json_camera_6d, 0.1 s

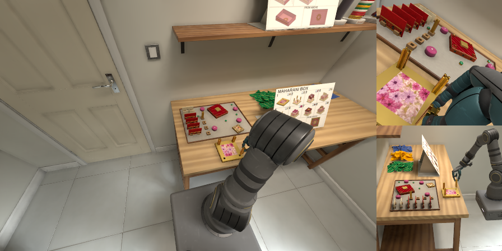R 303 121 677, -25 68 69, -19 -73 65, 3, tips 12 27 105, 14 49 106, 6 37 56. Base. Camera 680, 0 -67 -75
{"arm": {"position": [0.303, 0.121, 0.677], "rotation": [-0.948, -0.034, -0.317, -0.193, -0.731, 0.654], "gripper": 0.003, "thumb": [0.012, 0.027, 0.105], "index": [0.014, 0.049, 0.106], "middle": [0.006, 0.037, 0.056]}, "base": [0.000, 0.000, 0.000]}

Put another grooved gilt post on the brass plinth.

{"arm": {"position": [0.303, 0.121, 0.679], "rotation": [-0.941, -0.063, -0.332, -0.189, -0.715, 0.673], "gripper": 0.000, "thumb": [0.013, 0.032, 0.103], "index": [0.014, 0.043, 0.104], "middle": [0.006, 0.037, 0.056]}, "base": [0.000, 0.000, 0.000]}
